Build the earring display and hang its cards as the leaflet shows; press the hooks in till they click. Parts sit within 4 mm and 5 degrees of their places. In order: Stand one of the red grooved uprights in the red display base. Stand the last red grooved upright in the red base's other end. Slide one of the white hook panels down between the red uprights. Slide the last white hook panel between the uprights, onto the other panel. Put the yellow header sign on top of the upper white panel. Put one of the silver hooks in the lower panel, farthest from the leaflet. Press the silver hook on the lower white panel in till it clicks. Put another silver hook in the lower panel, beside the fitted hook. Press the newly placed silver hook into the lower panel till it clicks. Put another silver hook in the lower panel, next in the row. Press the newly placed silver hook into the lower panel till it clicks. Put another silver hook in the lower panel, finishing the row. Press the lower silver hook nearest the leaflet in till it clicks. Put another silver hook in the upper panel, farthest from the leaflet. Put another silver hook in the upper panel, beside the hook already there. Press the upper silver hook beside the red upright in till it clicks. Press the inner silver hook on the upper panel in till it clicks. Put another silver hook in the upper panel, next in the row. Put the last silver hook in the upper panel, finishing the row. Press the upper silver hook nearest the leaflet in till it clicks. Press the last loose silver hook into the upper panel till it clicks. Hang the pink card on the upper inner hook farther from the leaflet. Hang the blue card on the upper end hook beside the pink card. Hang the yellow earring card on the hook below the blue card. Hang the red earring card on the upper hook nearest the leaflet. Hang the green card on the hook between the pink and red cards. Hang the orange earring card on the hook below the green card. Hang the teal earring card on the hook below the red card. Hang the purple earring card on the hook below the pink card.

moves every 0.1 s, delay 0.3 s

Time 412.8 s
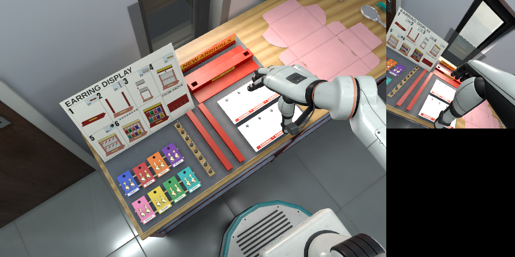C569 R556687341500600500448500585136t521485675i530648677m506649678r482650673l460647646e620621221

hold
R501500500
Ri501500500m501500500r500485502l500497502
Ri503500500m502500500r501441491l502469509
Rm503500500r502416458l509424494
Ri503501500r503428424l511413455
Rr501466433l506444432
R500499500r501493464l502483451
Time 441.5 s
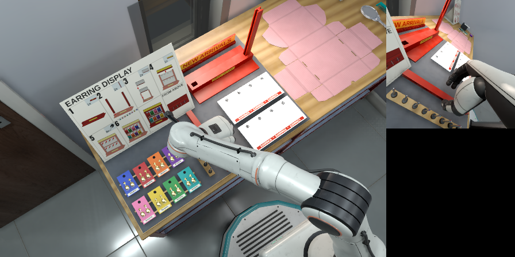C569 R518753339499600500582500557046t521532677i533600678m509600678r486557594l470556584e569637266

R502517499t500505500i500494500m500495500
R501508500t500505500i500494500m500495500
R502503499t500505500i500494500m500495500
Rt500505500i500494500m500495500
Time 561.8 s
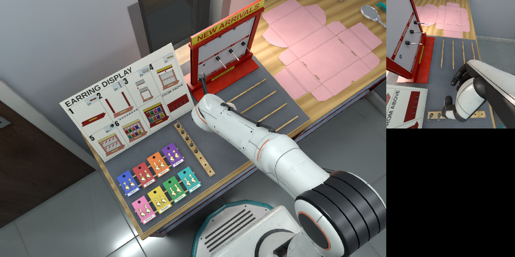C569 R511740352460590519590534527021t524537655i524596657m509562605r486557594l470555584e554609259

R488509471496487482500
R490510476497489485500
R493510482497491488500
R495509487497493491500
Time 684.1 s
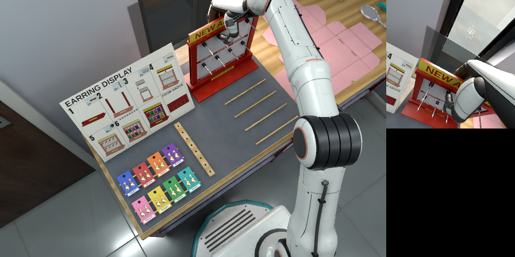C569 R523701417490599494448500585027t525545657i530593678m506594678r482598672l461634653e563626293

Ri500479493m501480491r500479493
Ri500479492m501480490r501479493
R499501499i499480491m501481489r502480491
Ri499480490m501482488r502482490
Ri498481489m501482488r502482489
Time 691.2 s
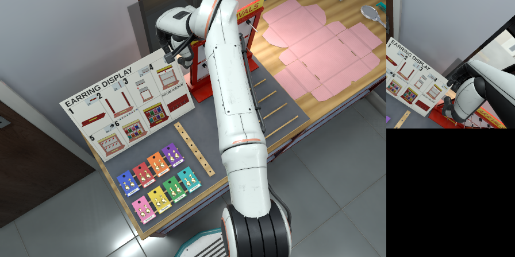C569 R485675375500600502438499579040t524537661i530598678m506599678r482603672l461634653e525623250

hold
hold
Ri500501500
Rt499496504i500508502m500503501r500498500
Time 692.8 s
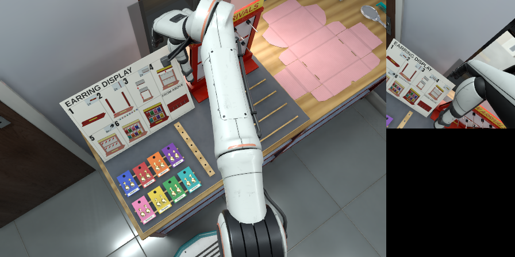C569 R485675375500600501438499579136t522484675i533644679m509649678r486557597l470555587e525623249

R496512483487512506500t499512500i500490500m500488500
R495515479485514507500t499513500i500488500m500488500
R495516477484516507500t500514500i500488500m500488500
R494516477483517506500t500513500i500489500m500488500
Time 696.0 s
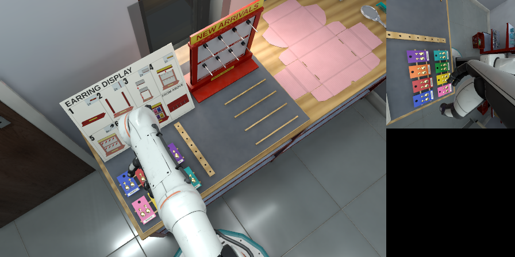C569 R460732293449585483582541461069t521521676i533611678m509612678r486557594l470555585e510616232

R490517475499517484500
R491517477500516484500
R492516480501515485500
R493515484501512487500
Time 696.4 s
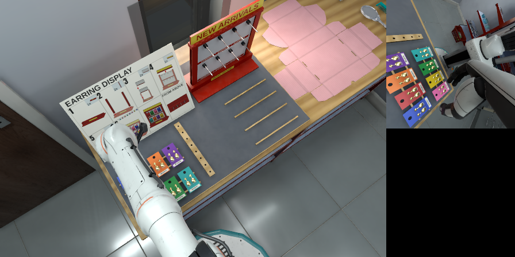C569 R457740282469595492576520439069t521521676i533611678m509612678r486557594l470555585e502619234

R495513487501510489500
R497512490501509491500
R498510493501507493500
R499507495500504496500
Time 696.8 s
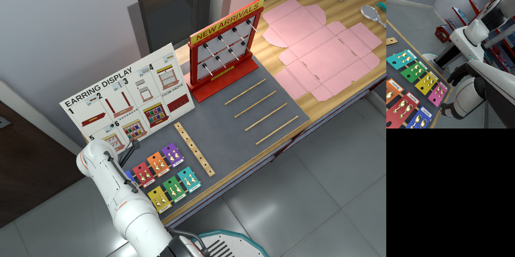C569 R454748274490599498564505424069t521521676i533611678m509612678r486557594l470555585e493625236

R499503497500503498500
R501501498
hold
hold
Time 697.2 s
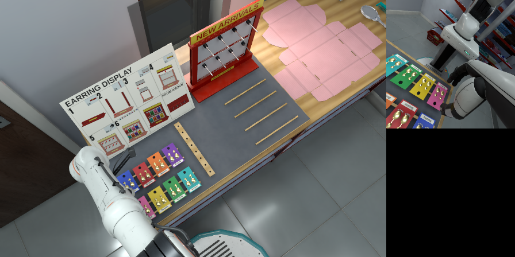C569 R453752272500600500557500418069t521521676i533611678m509612678r486557594l470555585e490628238

hold
R501499500
hold
R502499501
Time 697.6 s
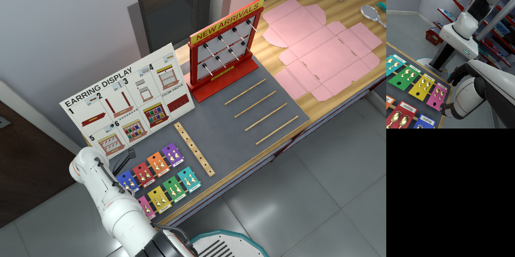C569 R453752272500600500557500417069t521521676i533611678m509612678r486557594l470555585e490628237

hold
hold
hold
hold
hold
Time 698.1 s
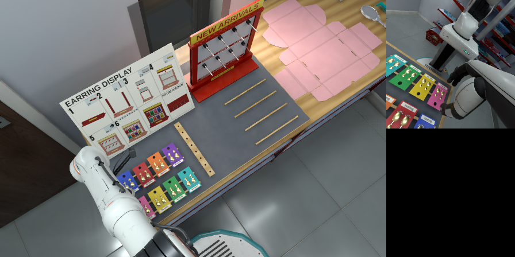C569 R454752272500600500557500417069t521521676i533611678m509612678r486557594l470555585e490628238

hold
R501505499
R501511499
R502517499
R502519499
R502514499
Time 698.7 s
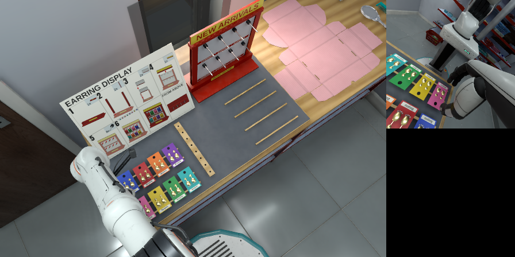C569 R454755272500600500556500417069t521521676i533611678m509612678r486557594l470555585e489629238

R501506500
R501501500
R501500500
hold
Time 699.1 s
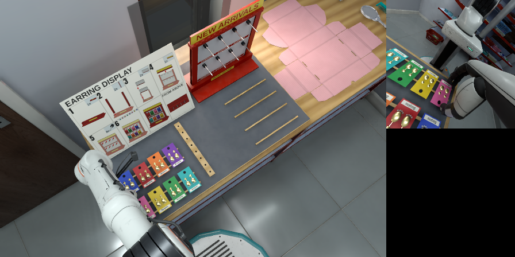C569 R454761272500600500557500418069t521521676i533611678m509612678r486557594l470555585e487632240

hold
Rt500503500i500497500m500497500
Rt500505500i500495500m500495500
hold
Rt500499500i500495500m500501500
Ri500495500
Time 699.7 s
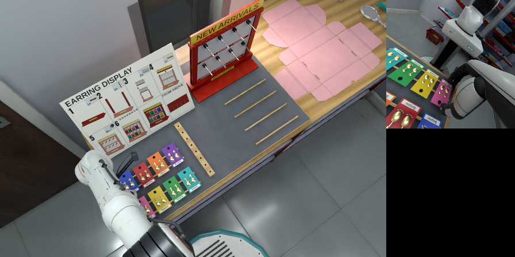C569 R454761272500600500556500417066t521522676i533609678m509610678r486557594l470555585e487632240

Ri500495500
Rt500502500i500499500m500499500
Rt500509499i500497499m500495499r500501497l500501498
Rt501515499i499494499m500493499r500500496l500500496
Rt501517498i499493499m500493499r500500496l501500496
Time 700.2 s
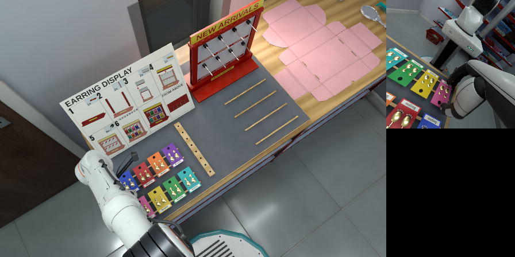C569 R454761272500600500556500417065t521521676i534605678m509611678r486557594l470555585e487632240

Rr500500496l501501496
Rr500500496l501501496
Rt502516498r500500496
Rr500501496l500501497
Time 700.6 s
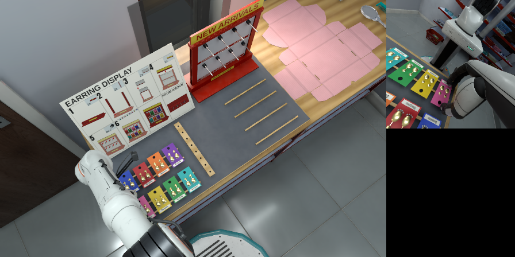C569 R454761272500600500556500417064t521522677i534606678m509610678r486557590l470556581e487632240

Rr500501496l500501497
hold
R501498499r499501496l500501497
R501494499
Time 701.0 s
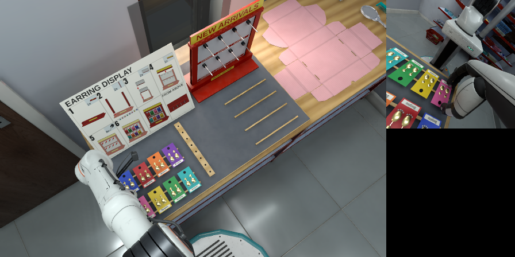C569 R454761272500600500556500417064t520522677i534606678m509610678r486557585l470557577e487632240

R504486502502499501500
R508478506503499503500r500502498l500501499
R515471514506500505500
R522469522509501506500
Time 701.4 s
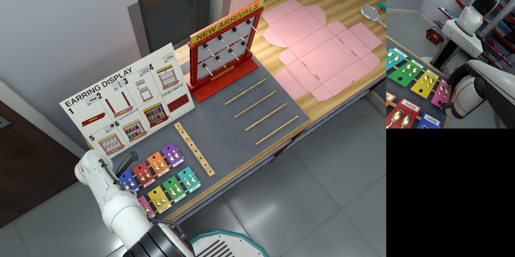C569 R454760272500600500557500418064t520523677i534606678m509610678r486558581l469559573e488630239

R528471529511500507500
R531475533511500507500
R533478536512500507500
R535481538512500507500r499501499
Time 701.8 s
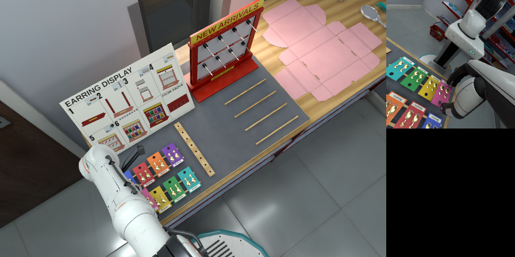C569 R461748280491599511556514418064t520523677i534606678m509610678r486560580l469559573e501619233

R535483538512500507500
R535485538513501507500
R536486539513501508500
R535486539512500508500
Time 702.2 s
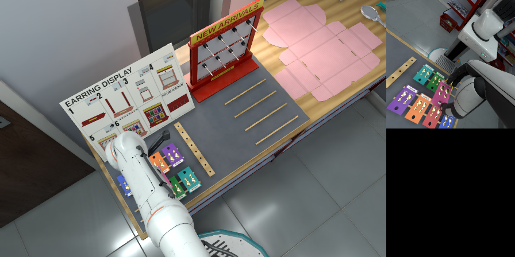C569 R474738297479594528553535423063t520523677i534606678m509610678r486560579l469559573e514613227

R535487539512500507500
R535487540513501507500
R535489540513501508500
R535489540513500508500
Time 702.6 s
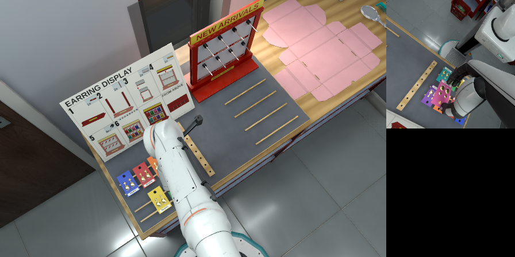C569 R489732316468584544547555431063t520523677i534606678m509610678r485560579l469559573e522610223

R534489540513500507500
R534490541513501507500
R534490541513501508500
R534490541513500508500
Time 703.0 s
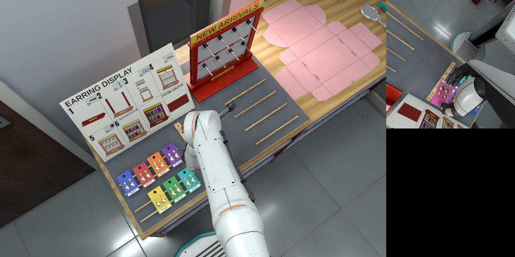C569 R503726334458570558539572442063t520523677i534606678m509610678r485560579l469560573e528609224

R533491541513500508500
R533491542513501508500
R533492543513501508500
R533492544513500508500
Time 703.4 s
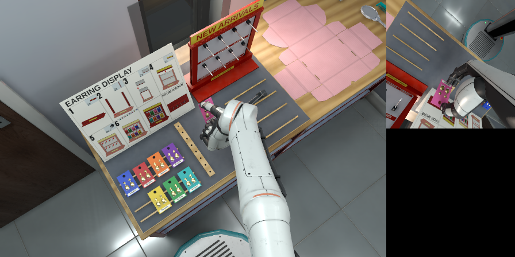C569 R517721354451552570530585457063t520523677i534606678m509610678r485560579l469560573e534612230

R531492543513500508500
R529492543513501509500
R527493542512501508500
R525494541512501508500
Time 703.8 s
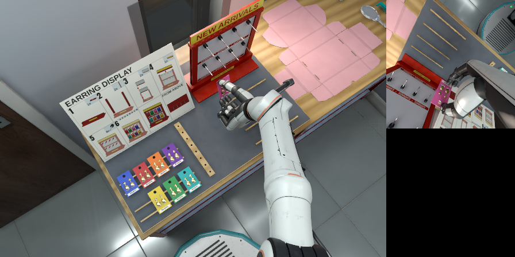C569 R531716373446533577519595473063t520523677i534606678m509610678r485560579l469560573e541617241

R519495536511501507500
R513496531509501506500
R508496525507501504500
R503497519506500503500
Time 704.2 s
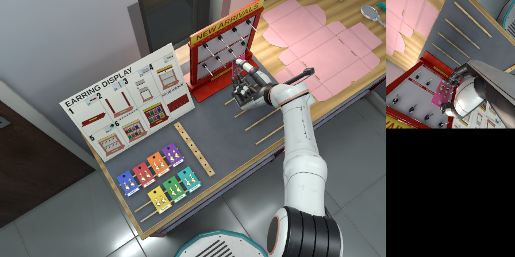C569 R543713392444513582507599489063t520523677i534606678m509610678r485560579l469560573e548627252

R500498512504500503500
R499499506
R498499502
R498499500501501500500
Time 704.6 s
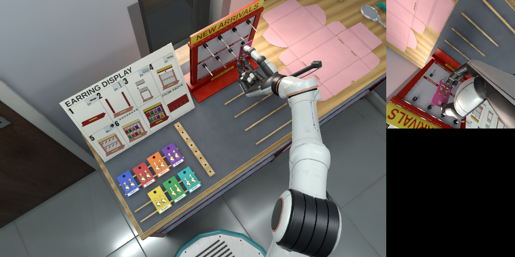C569 R546711403443502582501600499063t520523677i534606678m509610678r485560579l469560573e551633258

hold
hold
hold
hold
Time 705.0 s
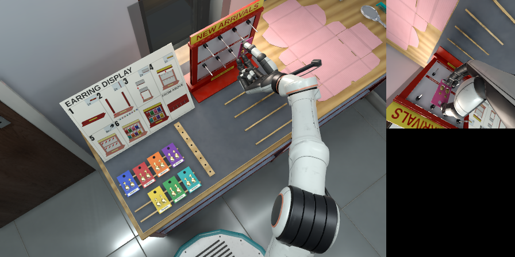C569 R546711404444500583500600500063t520523677i534606678m509610678r485560579l469560573e551633258

R498499498
R498498497
R498498497
hold
hold
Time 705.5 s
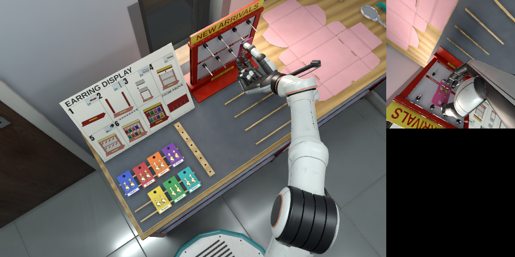C569 R546711404444500583500600500063t520523677i534606678m509610678r485560579l469560573e551633258

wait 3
R499499499500498501500
R498498500500497501500
R498498502500497501500
R497498502500497501500
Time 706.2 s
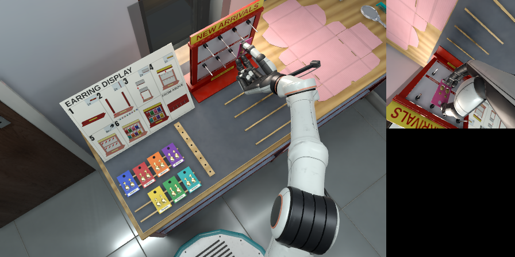C569 R545711404444500583500600500063t520523677i534606678m509610678r485560579l469560573e551633258

R496499504
R494499506500499500500
R493498508
R492498509
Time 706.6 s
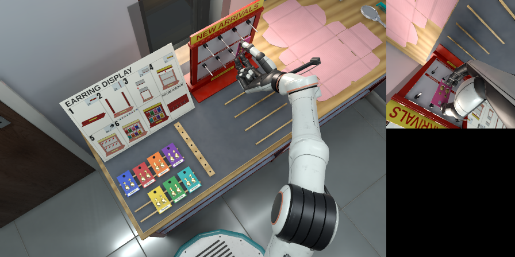C569 R544711405440500580498600499063t520523677i534606678m509610678r485560579l469560573e552636260

R492499509
R494499507
R497500504
R498500501
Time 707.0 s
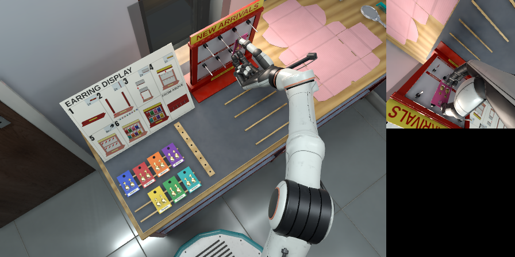C569 R541711409439500579498600499063t520523677i534606678m509610678r485560579l469560573e551639263

R499500499
hold
hold
hold
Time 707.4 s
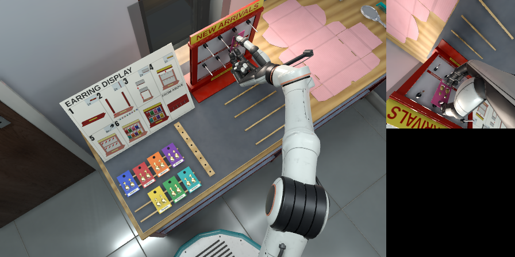C569 R540711411439500580498600499063t520523677i534606678m509610678r485560579l469560573e550640264

Rt502514498i499494499m500494498r500500501
Rt502508499i500499499m500497499r500500504l500500503
Rt501501500i500505500m500501500r500497512l502496507
Rt501499500i500507500m500503500l502495508
Rt501498500r500499505l501497508
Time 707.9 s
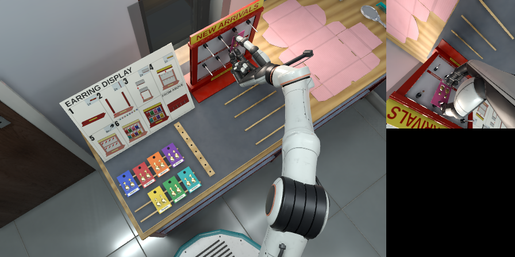C569 R540711411439499580498600499064t520522677i533605678m509609678r486560581l469559573e550640264

Rr500500503
Rt500499500r500500503l500500502
Rr500500503l501500502
R500498498r500499502
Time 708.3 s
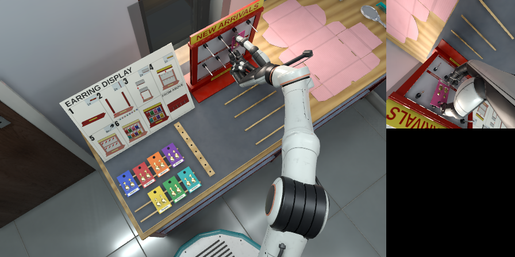C569 R540711411439500580498600499070t521521677i533612678m509612678r486558590l470555583e550640264

R500498497
R501498497
R501498497
R501498496
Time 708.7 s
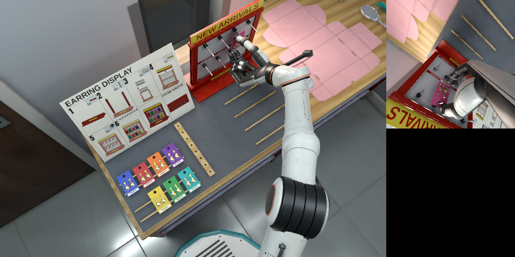C569 R540711411439500580498600499070t521521677i533612678m509612678r486557594l470555585e550640264

R502498494
R506498490
R509499484
R510499476499500499500
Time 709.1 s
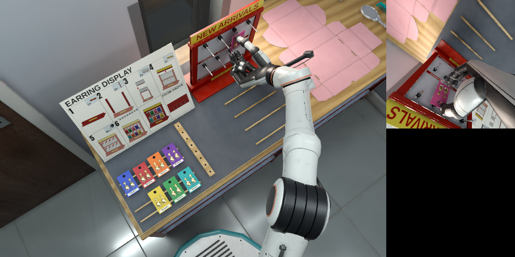C569 R540711410439500580498600499070t521521677i533612678m509612678r486557594l470555585e551639263

R507499468496500498500
R499501462493500495500
R489503457491499493500
R478504455489499492500
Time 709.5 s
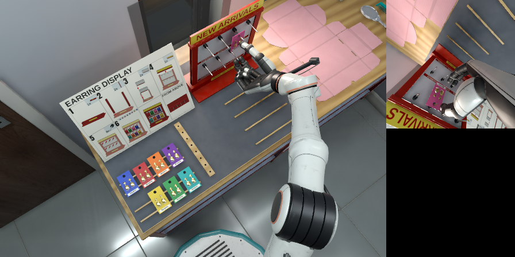C569 R544712401440502580500600497070t521521677i533612678m509612678r486557594l470555585e551633258

R470506456487500491500
R464507459486500490500
R461507461487499491500
R459507461487499491500
